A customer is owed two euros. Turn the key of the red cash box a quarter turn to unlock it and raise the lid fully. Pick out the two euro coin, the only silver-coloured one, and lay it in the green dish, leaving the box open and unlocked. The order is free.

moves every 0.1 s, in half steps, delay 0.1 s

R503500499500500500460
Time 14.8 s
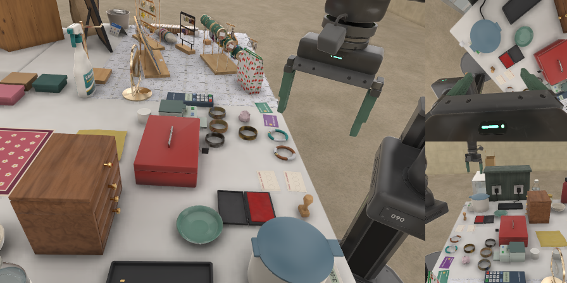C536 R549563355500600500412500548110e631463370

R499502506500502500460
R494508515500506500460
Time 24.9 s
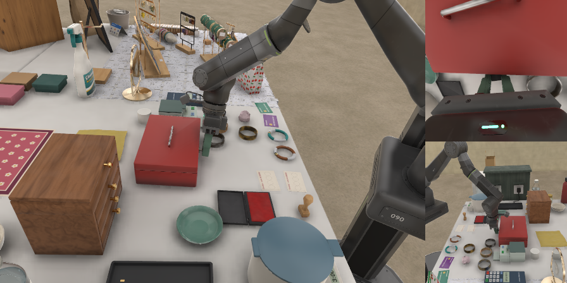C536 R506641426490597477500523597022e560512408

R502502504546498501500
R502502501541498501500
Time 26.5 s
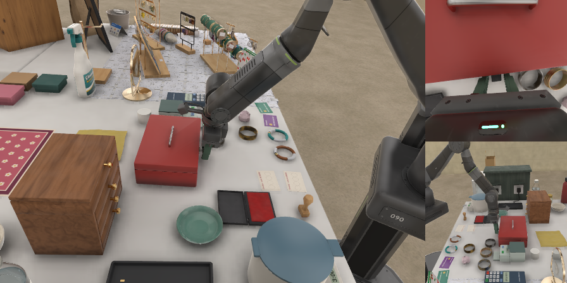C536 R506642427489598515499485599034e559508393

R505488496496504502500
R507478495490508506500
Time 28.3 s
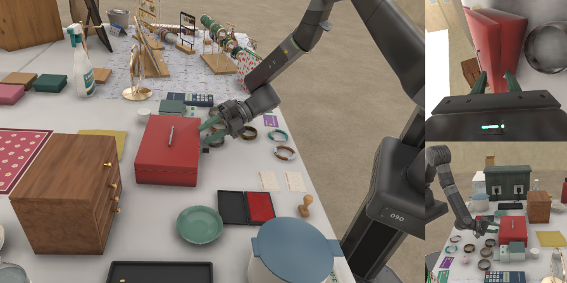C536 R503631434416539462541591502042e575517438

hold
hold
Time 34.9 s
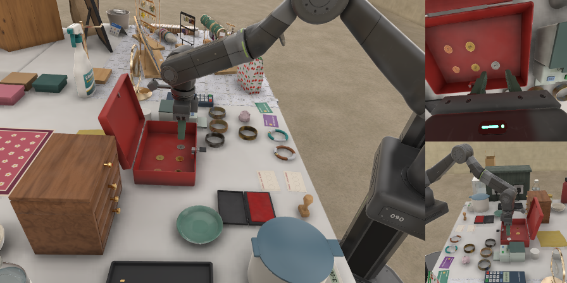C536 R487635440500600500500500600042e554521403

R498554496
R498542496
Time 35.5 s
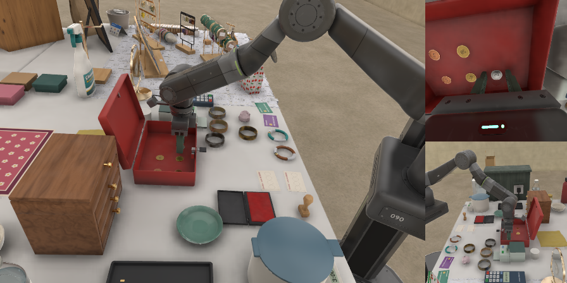C536 R486647439500600500500500600041e550530404

R503504499
R503502499500500500460
hold
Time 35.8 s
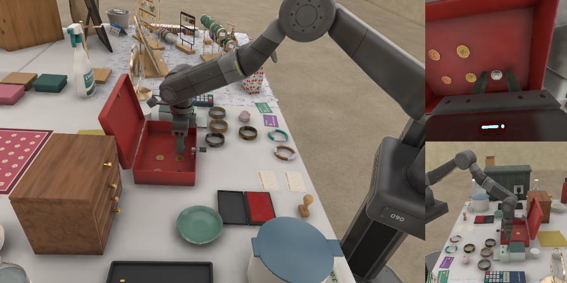C536 R486647439500600500500500600041e550530404

hold
hold
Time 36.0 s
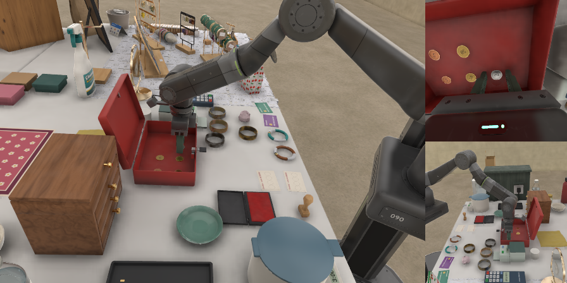C536 R486647439500600500500500600042e550530404

hold
hold
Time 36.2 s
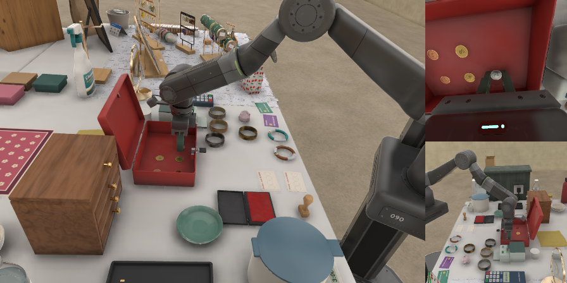C536 R486647439500600500500500600024e550530404

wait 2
R501490498
R501474498
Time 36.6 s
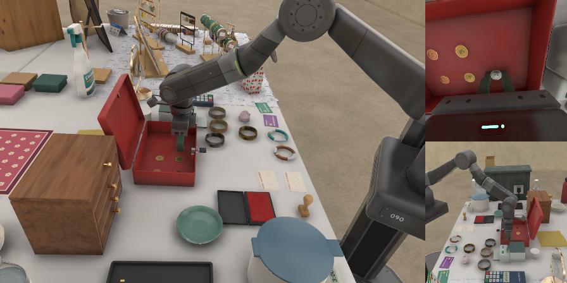C536 R486647439500600500500500600024e550530404

R501446498
R503426495
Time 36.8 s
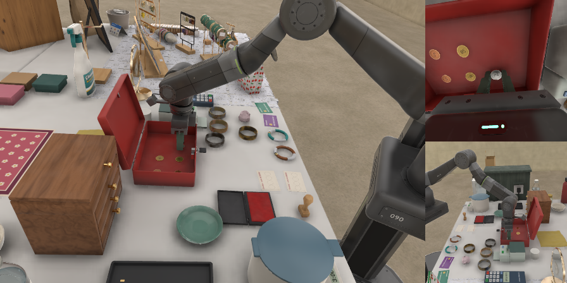C536 R486644439500600500500500600024e550528404

R507422481
R510432462
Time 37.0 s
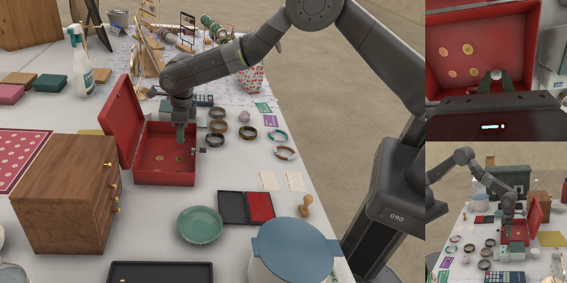C536 R486637439500600500500500600024e553523403

R517454434
R523476412
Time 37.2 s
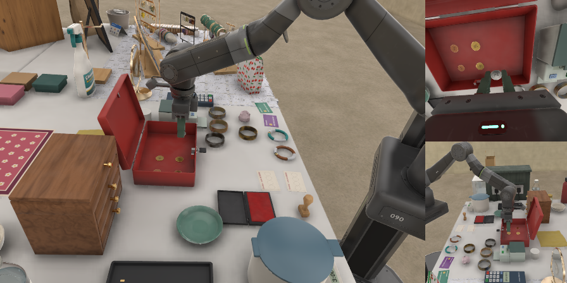C536 R487629435500600500500500600024e555517400

R528492396
R527498389
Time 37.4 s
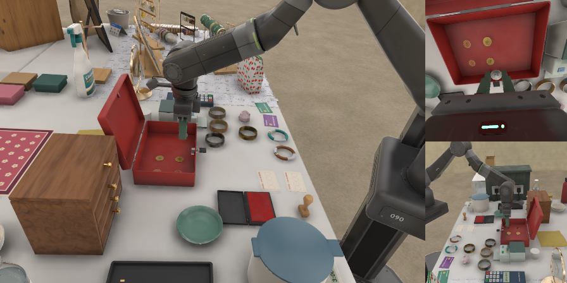C536 R489627428500600500500500600024e557511395

R528498387
R528498387
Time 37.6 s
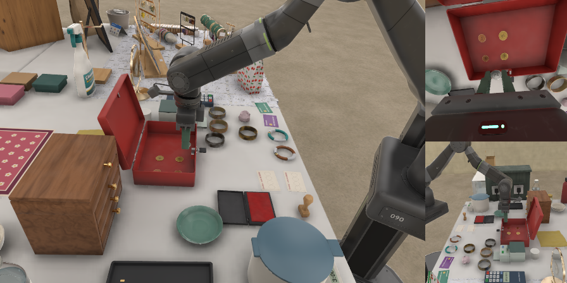C536 R493626413500600500500500600024e559507388

R528498387
R528500387
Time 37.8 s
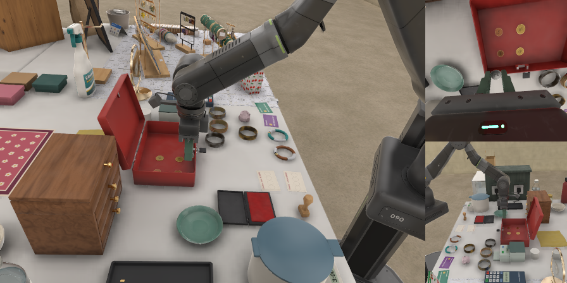C536 R496626401500600500500500600024e560504381

R528498387
R529500390
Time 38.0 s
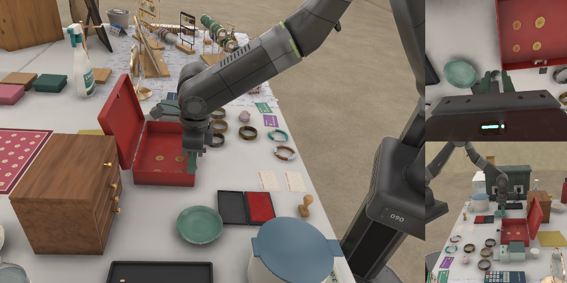C536 R498626389500600500500500600024e562502374

R527504398
R523514412
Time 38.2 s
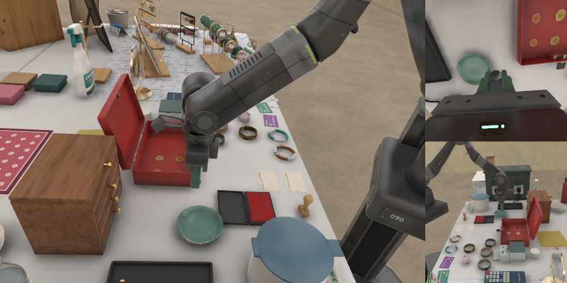C536 R501626379500600500500500600024e564500367

R518534437
R513550461
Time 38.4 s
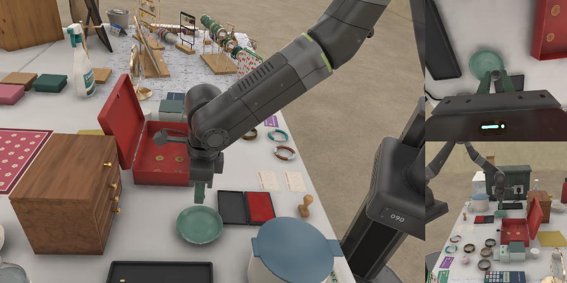C536 R504628367500600500500500600024e565500361

R506546482
R503530495
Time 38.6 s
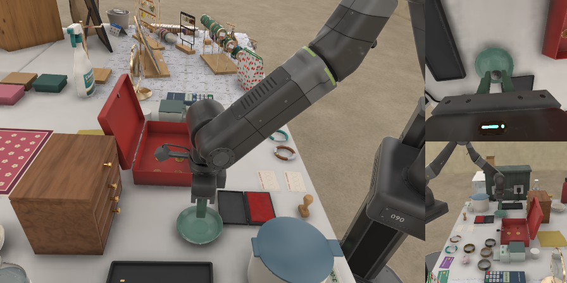C536 R505634362500600500500500600024e563503358

R503514499
hold
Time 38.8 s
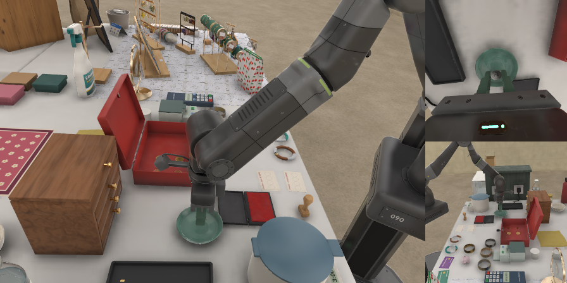C536 R505637361500600500500500600024e562505357

hold
hold
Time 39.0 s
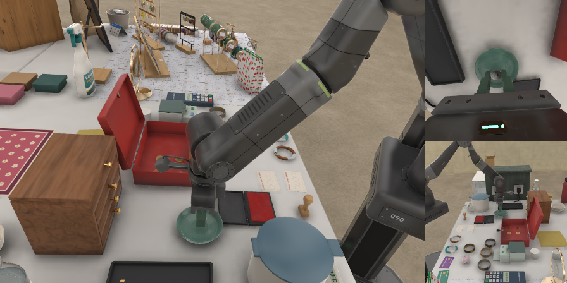C536 R505638361500600500500500600024e561505357

hold
hold
R502498504
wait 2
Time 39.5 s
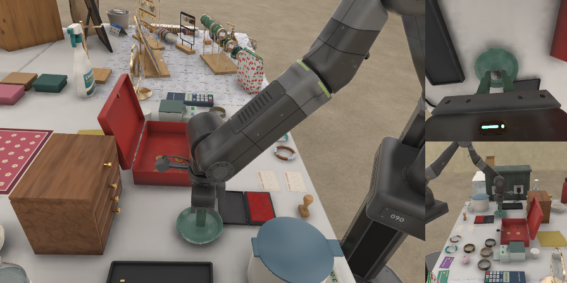C536 R505638361500600500500500600024e561505357

hold
R502508501
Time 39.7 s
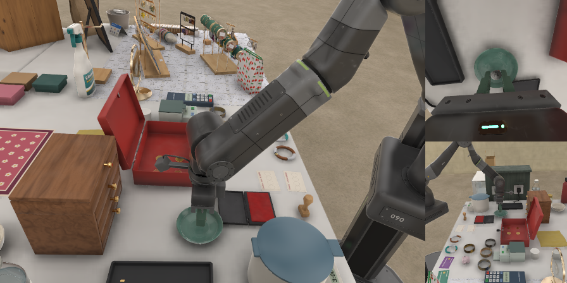C536 R505638361500600500500500600024e561505357

R501518503
R499526502
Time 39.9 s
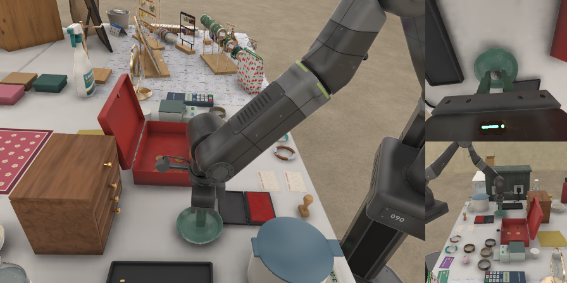C536 R505639362500600500500500600024e561506357

R499528502
R502526501
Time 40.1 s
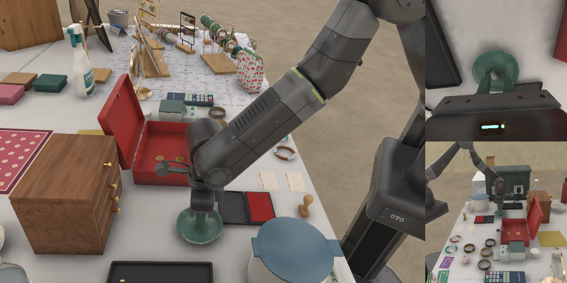C536 R505642362500600500500500600024e559508357

R502518501
hold
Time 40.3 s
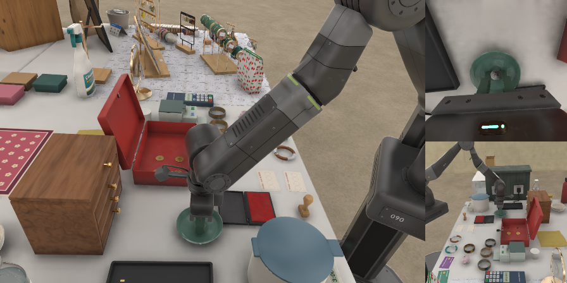C536 R505645362500600500500500600024e558510357

R502500501
hold
hold
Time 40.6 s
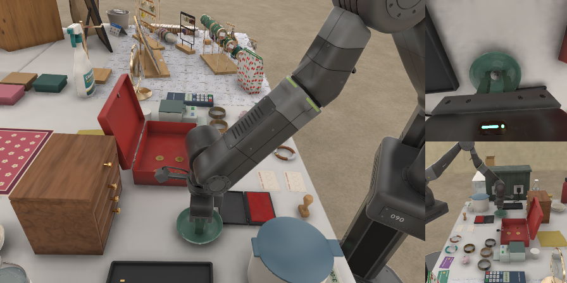C536 R505646362500600500500500600024e557511357

R502500501500500500511
hold
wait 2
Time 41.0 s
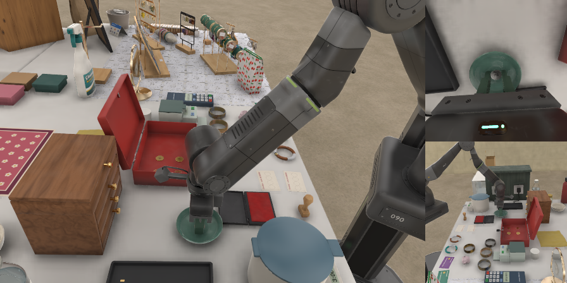C536 R505646362500600500500500600025e557511357

hold
hold
R503492499
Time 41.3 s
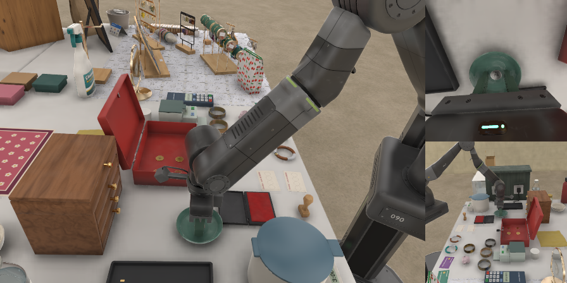C536 R505646362500600500500500600035e557511357

R503482499
R503458499500500500525
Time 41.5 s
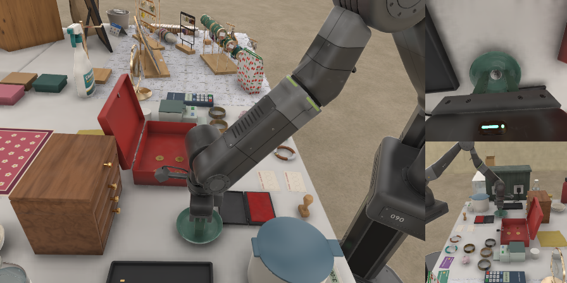C536 R505646362500600500500500600035e558511357

R502432501
R502416501
